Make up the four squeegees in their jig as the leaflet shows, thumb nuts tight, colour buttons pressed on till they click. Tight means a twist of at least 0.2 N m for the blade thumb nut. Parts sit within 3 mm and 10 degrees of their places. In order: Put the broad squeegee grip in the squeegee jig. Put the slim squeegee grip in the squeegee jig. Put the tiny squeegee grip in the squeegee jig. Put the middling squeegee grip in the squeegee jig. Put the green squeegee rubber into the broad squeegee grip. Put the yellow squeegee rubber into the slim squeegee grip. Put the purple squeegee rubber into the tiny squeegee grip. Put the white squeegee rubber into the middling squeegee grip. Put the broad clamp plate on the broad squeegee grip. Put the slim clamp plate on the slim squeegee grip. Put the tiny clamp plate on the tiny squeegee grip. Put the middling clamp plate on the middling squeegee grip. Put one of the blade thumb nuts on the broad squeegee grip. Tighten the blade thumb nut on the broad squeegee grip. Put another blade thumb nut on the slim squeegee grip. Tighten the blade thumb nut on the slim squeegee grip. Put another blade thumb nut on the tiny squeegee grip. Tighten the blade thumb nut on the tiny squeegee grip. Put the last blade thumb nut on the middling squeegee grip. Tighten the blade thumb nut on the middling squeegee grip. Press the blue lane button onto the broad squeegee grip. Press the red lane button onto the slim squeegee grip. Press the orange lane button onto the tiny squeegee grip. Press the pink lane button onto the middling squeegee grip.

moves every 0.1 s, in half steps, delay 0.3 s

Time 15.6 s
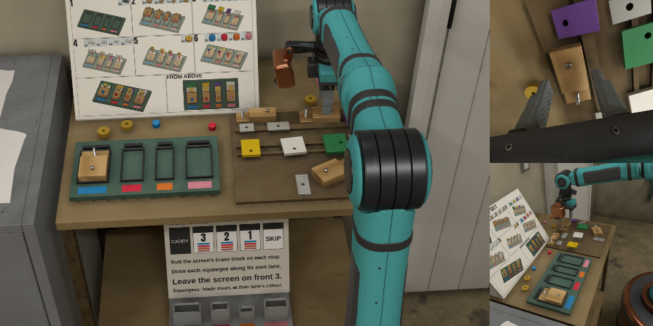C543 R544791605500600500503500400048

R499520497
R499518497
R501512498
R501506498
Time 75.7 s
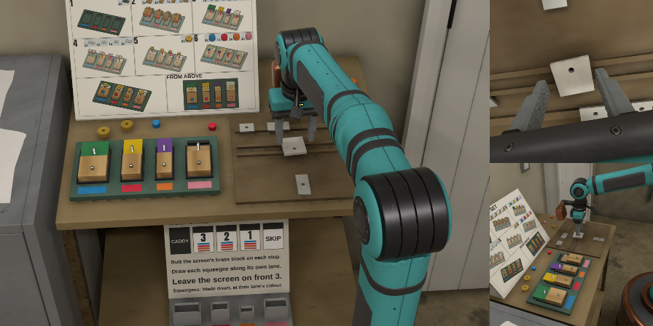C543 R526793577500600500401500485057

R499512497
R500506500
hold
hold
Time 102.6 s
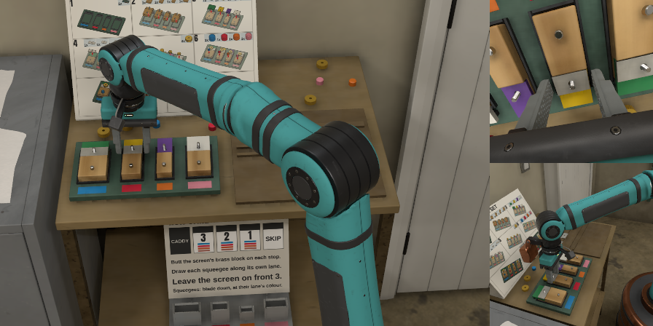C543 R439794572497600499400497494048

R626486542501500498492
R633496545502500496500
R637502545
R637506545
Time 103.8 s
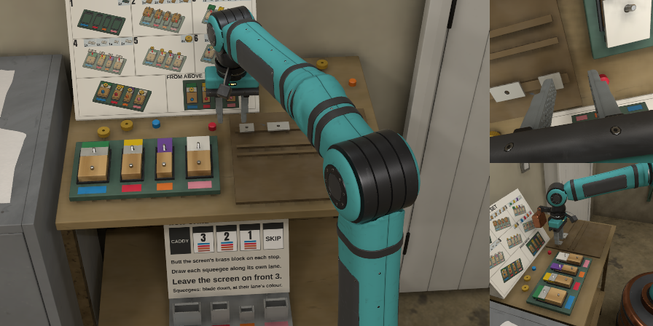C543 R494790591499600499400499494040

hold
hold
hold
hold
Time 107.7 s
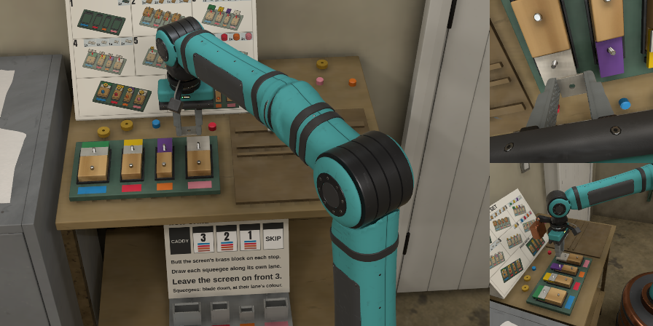C543 R466788577501600500400501494031

hold
hold
hold
hold
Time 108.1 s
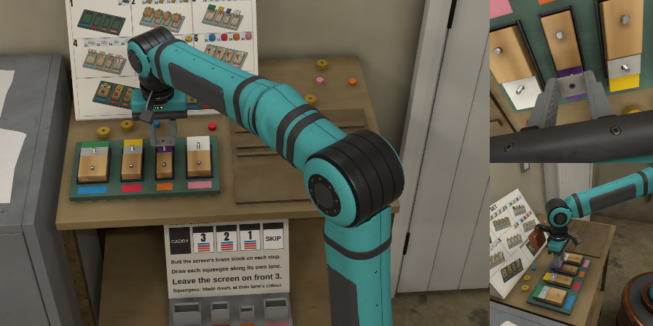C543 R456790572500600500400500494031

hold
R504498500
hold
hold
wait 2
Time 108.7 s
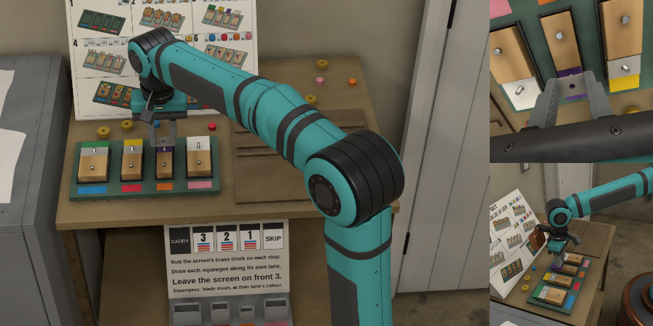C543 R456790572500600500400500494031

R502500496
R502502496
R502506496
R501510498
R501514498
R501518498
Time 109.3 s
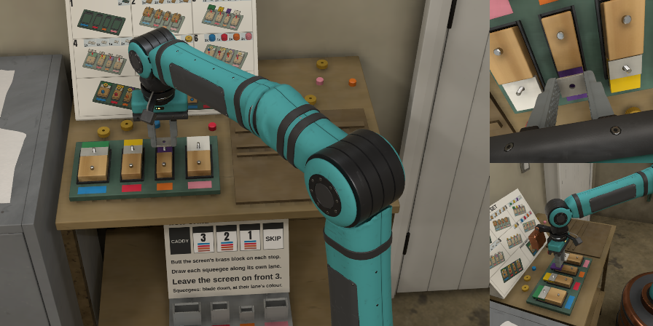C543 R456790572500600500400500494031

R503516499
R503512499
R503508499
hold
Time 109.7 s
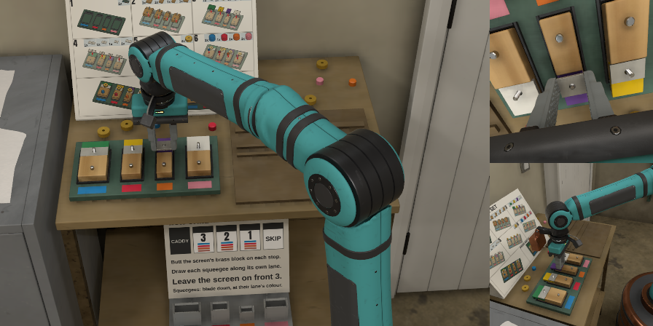C543 R456793572500600500400500494031

hold
R502504501
R502502501
hold
R502504501
R502506501
R502508501
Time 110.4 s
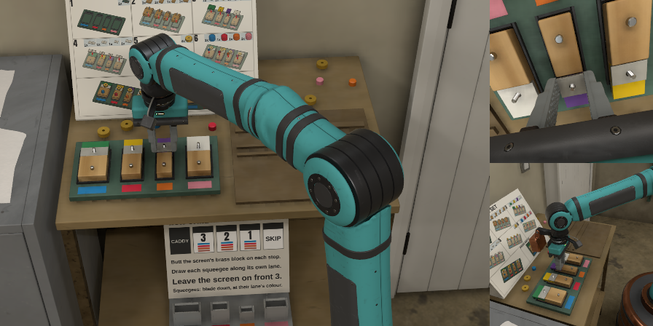C543 R456793572500600500400500494031

hold
hold
R502508501502500501515
R502508501502500501509
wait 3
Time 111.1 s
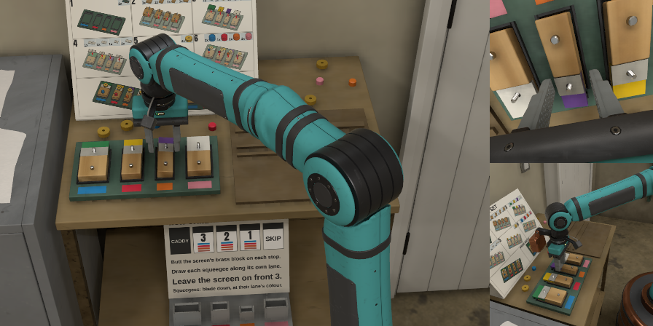C543 R456794572500600500400500494044

hold
R503476499
R508454501
R535444510
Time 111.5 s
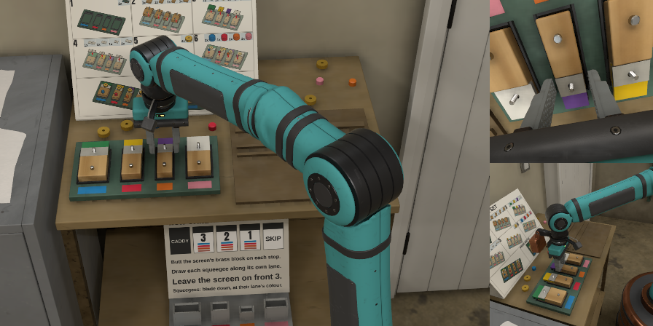C543 R456795572500600500400500494040

R571454523500500500517
R606472536
R627486543
R637496546
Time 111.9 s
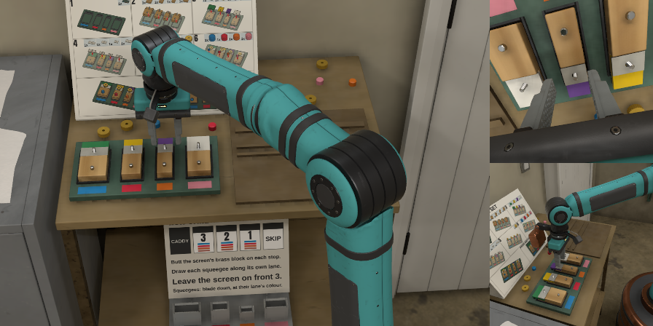C543 R459788573500600500400500494044

R639502547
R638506549
R639510547
R636516548
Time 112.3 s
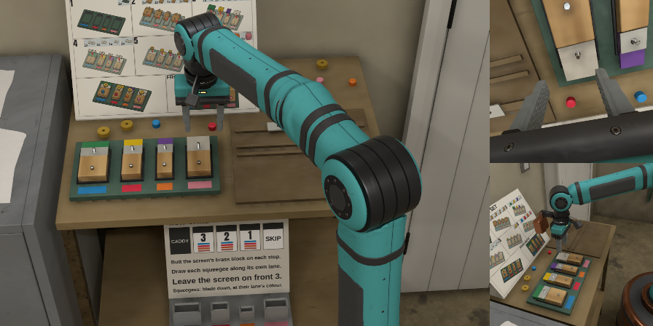C543 R480786581499600500400499494057

R633520545
R610526537
R583528528
R548522516
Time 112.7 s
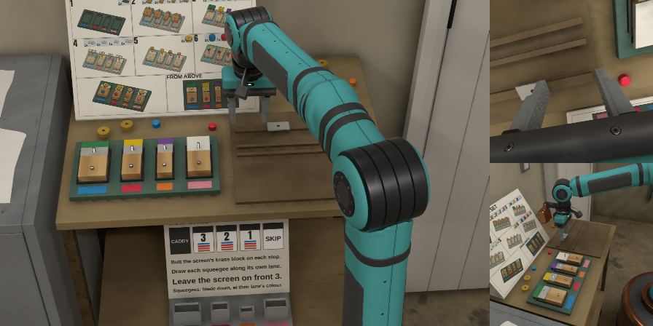C543 R504788590499600500400499494057

hold
hold
hold
hold
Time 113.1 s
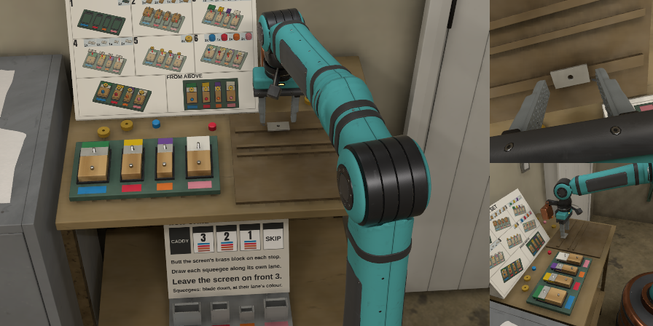C543 R517793595499600500400499494057

hold
R498498499
hold
hold
R499498497
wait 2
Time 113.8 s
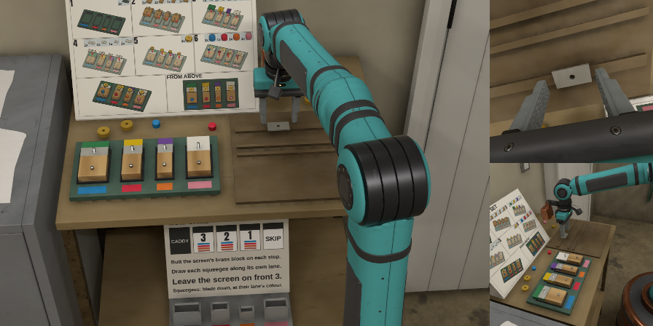C543 R517793595500600500400500494057

R501508498
R501518498
R501524498
R499518497
R499514497
R499510497
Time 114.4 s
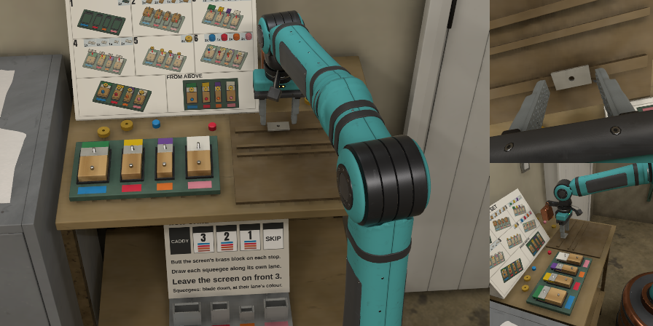C543 R517794595500600500400500494057

hold
hold
R501498498
R501498498500498500460
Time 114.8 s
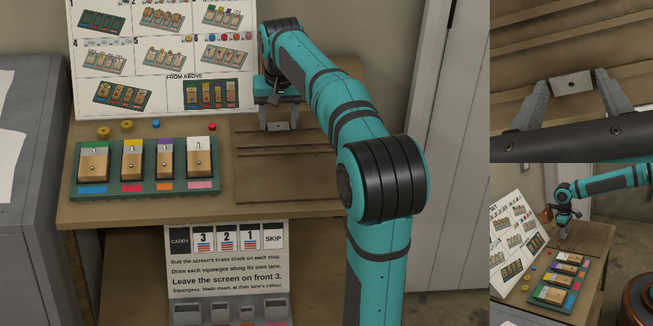C543 R517798594500600500400500494057

R501498498500498500460
R501498498500500500460
R501498498500500500490
R501498498500500500490
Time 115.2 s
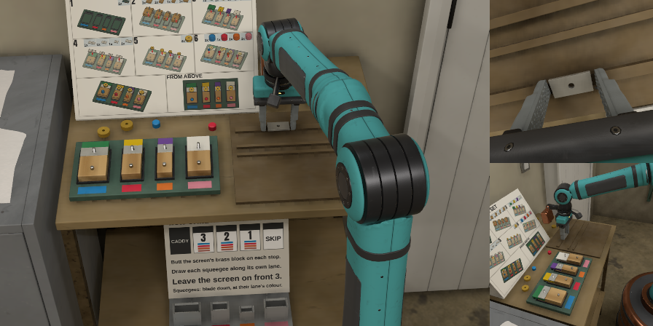C543 R517798594500600500400500494048

R501498498500500500490
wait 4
R498492499
R495486496
R477476488
R454468474
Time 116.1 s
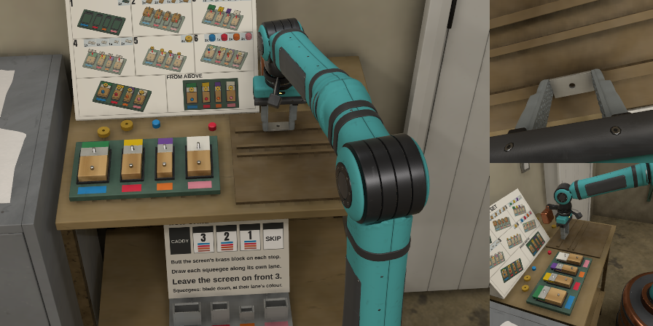C543 R517798594500600500400500494048

R419462460
R396464448
R381468442
R378474440
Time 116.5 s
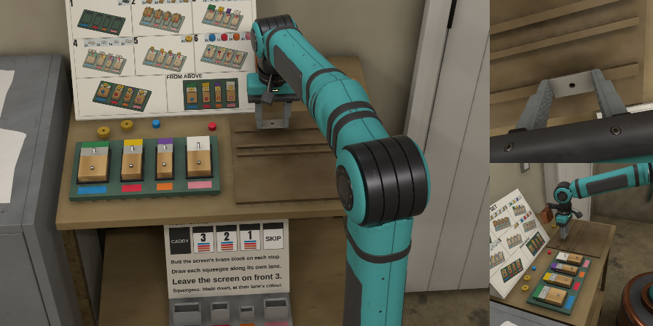C543 R513795592500600500400500494048

R376478439
R379486441
R398496449
R421504460
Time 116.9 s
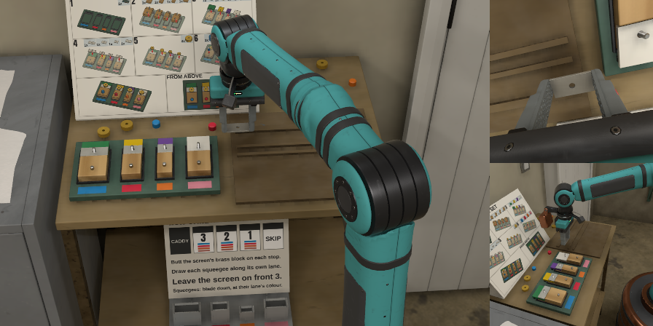C543 R492789583500600500400501494048

R455506477
hold
R497500497
hold
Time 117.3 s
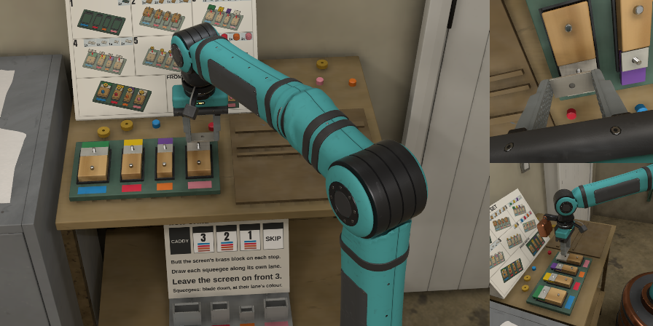C543 R475789574500600500400500494048

hold
R501502498
R503506497
R503510497
R503510499
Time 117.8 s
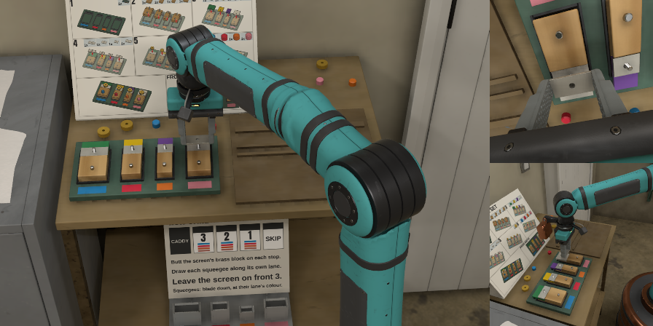C543 R474789574500600500400500494048

R501514498
R501516498
R501516498
R501512498
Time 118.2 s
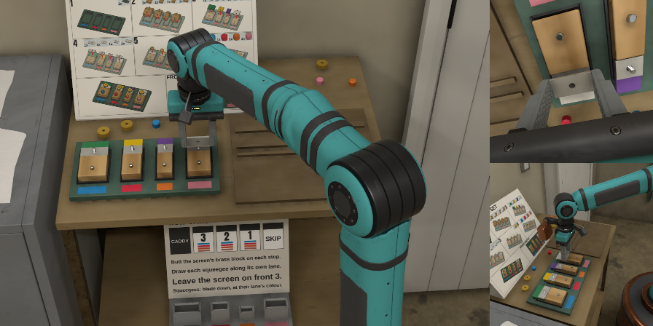C543 R474791573500600500400500494048

R501510498
hold
hold
R500504500
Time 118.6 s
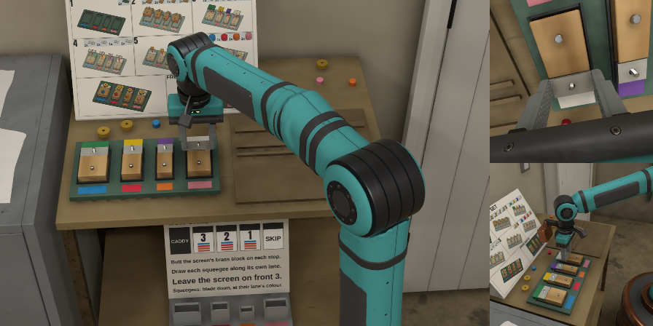C543 R474793573500600500400500494048

R501502503
hold
R502504501
R501502498
R501502498
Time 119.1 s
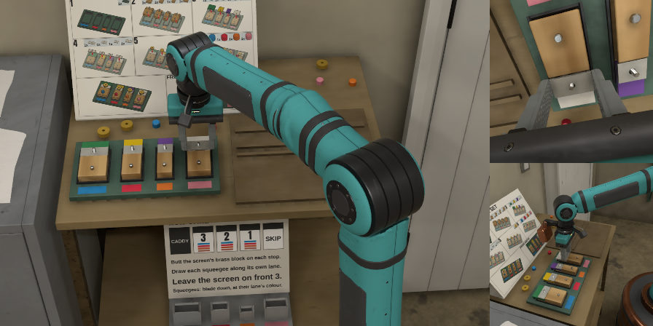C543 R474794574500600500400500494048

R501502498
hold
hold
R501500498500498500514
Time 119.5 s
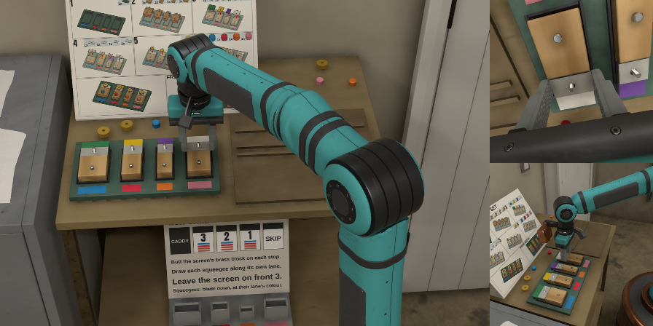C543 R474795574500600500400500494048

R501500498500498500510
hold
hold
R503496499
hold
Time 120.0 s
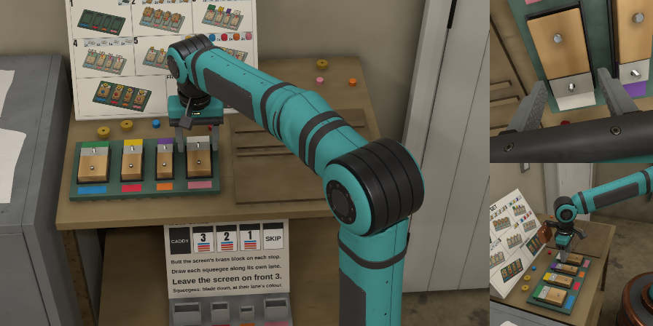C543 R474795574500600500400500493058

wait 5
R503476497
R498456499500496500500
R477448508500468500500
R449460518500436500500
R423480528500404500500
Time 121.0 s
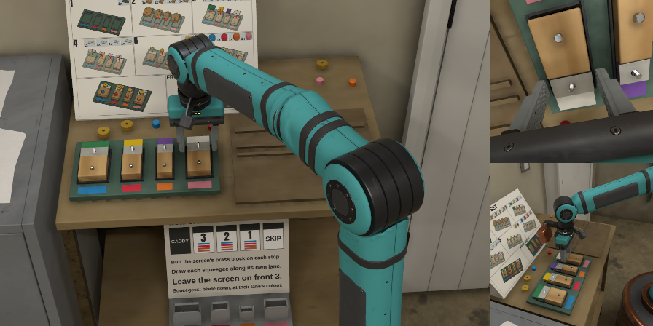C543 R474795574500600500400500493058

R411490532500388500477
R405498534500380500500
R404500533500378500500
R404504533499378502500
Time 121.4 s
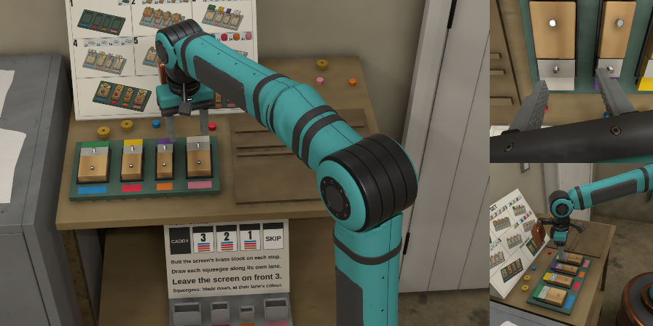C543 R467787576500600500407500463058

R405506534499378502500
R405510534499378502500
R405512534501378503500
R404516533499378502500
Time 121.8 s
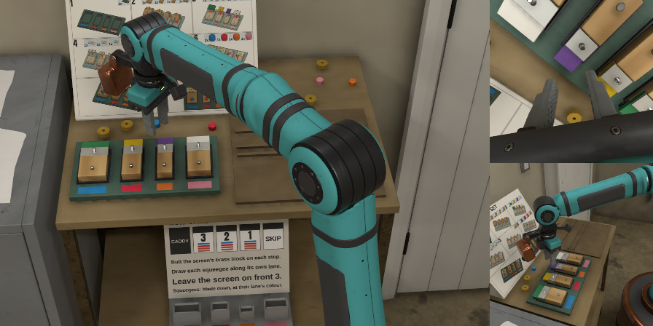C543 R450787582501600500457500410035

R408518533499382502500
R420524530500398500500
R439524522502420501500
R464518513502452501500
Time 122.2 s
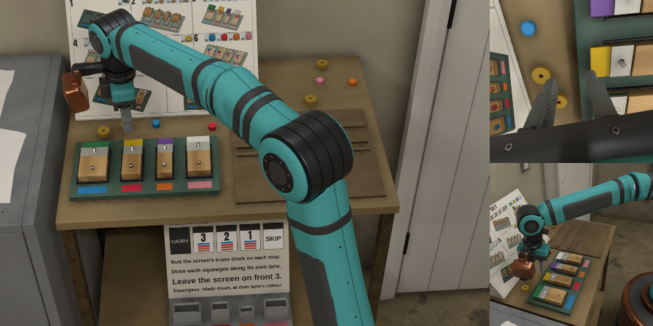C543 R433790589500600500529500404035

hold
hold
hold
hold
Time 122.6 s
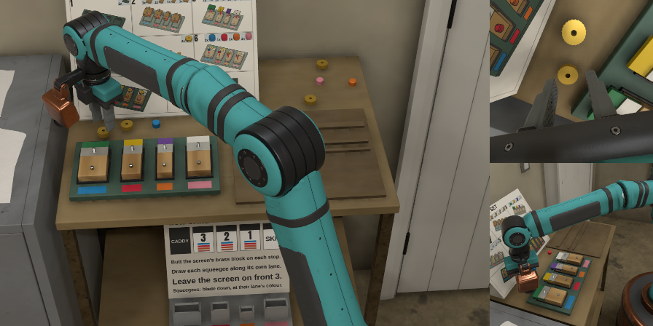C543 R421794593500600500572500430035

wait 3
R503496499
hold
hold
R504508500
R504518502
R504528502
R502526501
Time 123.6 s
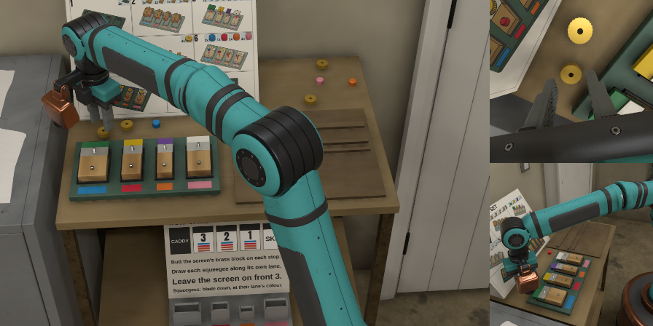C543 R420794593500600500575500434035

R501520498
R501512498
R503506499
hold
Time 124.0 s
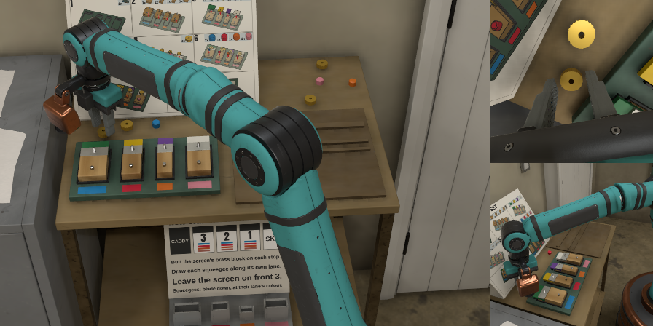C543 R420798594500600500575500434035

hold
R503496499500500500465
hold
hold
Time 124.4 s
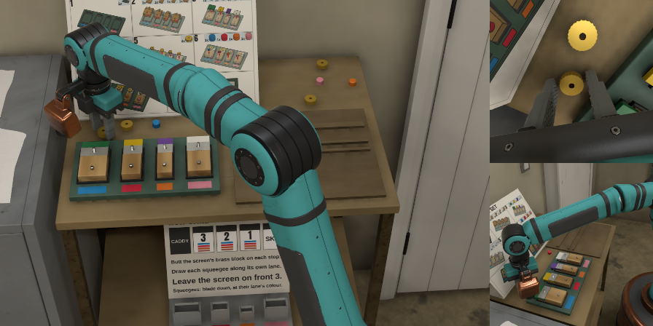C543 R420801594500600500575500434035

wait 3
R503492499
R502484494499498502500
R501460481499492502500
R500438459500482500500
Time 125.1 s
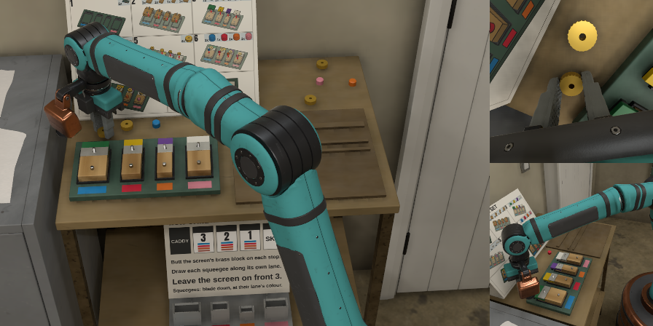C543 R420801594500600500575500434026

R496424420500466500500
R494428391500454500500
R495456392500454500500
R497486414500464500500
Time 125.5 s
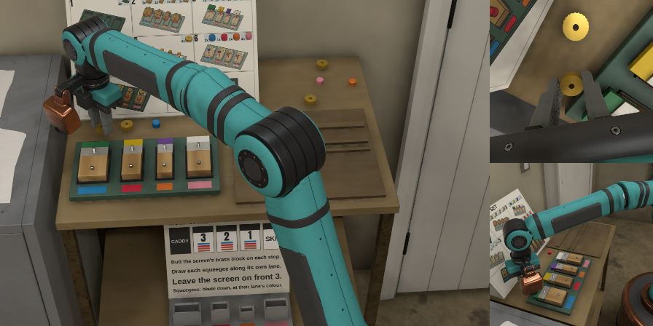C543 R420794590500600500579500439026

R500506452498480499500
R500506478
hold
hold
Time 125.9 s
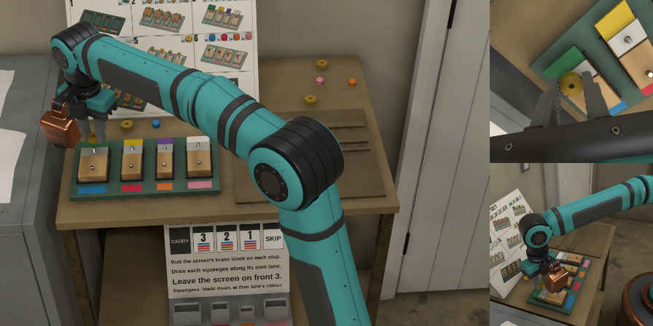C543 R419787574500600501591500459026

hold
R503500499
R503504499
R503508499
R503510499
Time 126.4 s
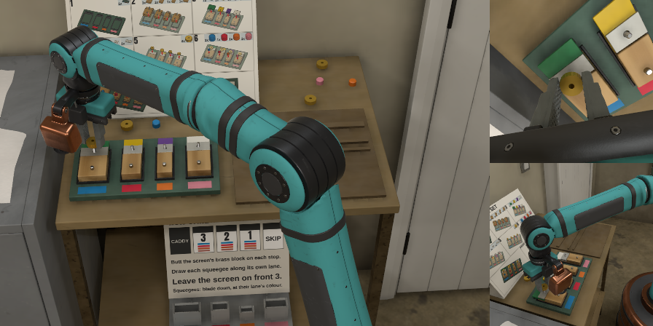C543 R419788571500600500593500462026

R503512499
R503510499
R501506498
hold
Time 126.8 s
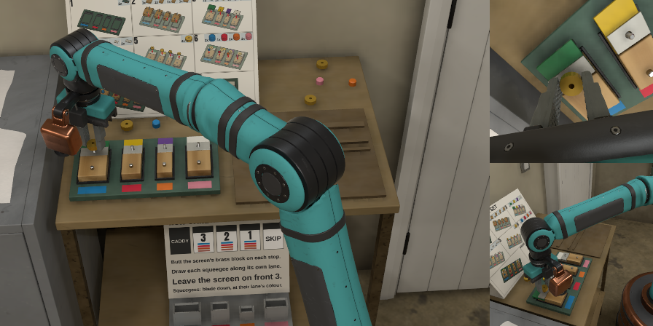C543 R419790571500600500593500462026

hold
R503500499500544500500
R503500499500590500500
R503500499500624500500
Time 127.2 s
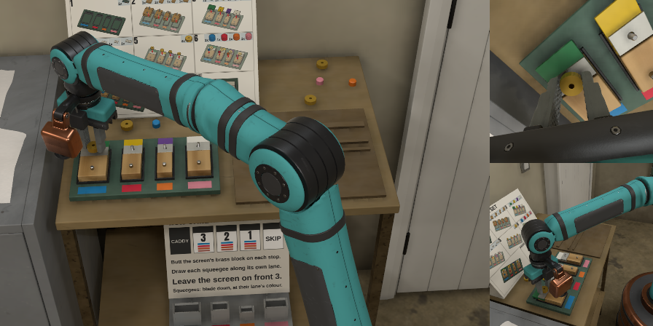C543 R419791571500600500593500462026

R503500499499632502500
R502500501499634502500
R502500501500634500500
R502500501500634500500
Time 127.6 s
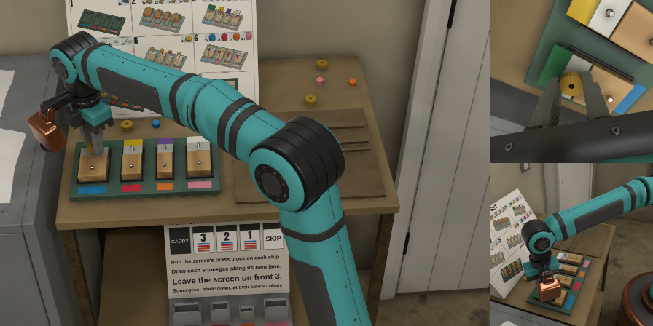C543 R419791571500600500562500422026

R503500499500634500500
R503500499502634501500
R503500499502634501500
R503500499500634500500
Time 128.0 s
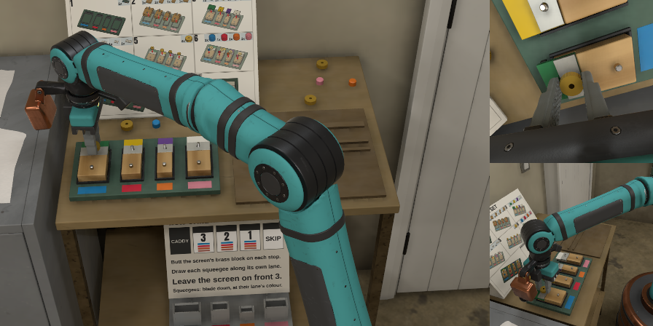C543 R419792571500600499486500401026

R502500501500634500500
R502500501500634500500
R502500501501634498500
R504500502500634500500
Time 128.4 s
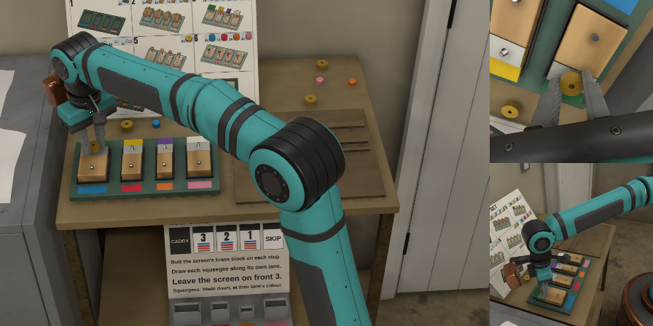C543 R419792571500600500419499442026

R504500502500634500500
R504500500500634500500
R504500500501634498500
R504500500501634498500
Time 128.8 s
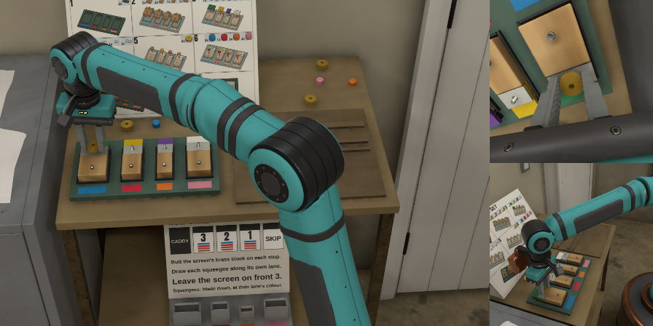C543 R419792571500600499402500518026

R504500502501634498500
R504500500500634500500
R504500500500630500500
R504500500500616500500
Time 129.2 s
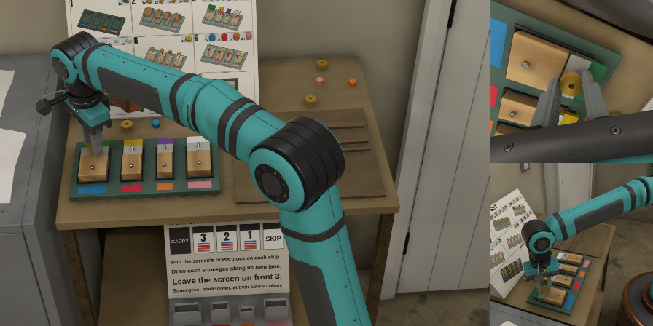C543 R419792571500600500446500584026

R504500500498594499500
R504500500498558499500
R505500498500528500500
hold
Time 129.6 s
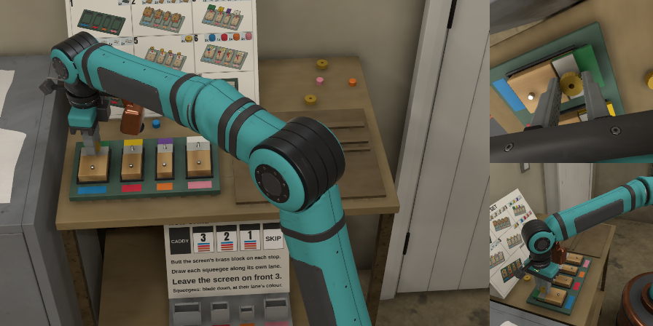C543 R419792571499600500510500599026

hold
hold
R504500500499500497515
R504500500499500497508
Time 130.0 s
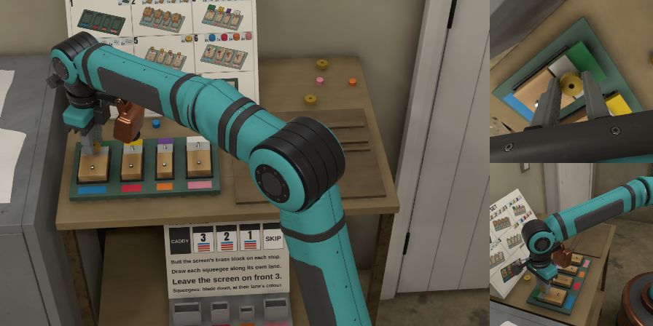C543 R419792571499600500535500594026

R503500499
hold
R503496499500494500500
R503496499499456502500
R503496499499412502500
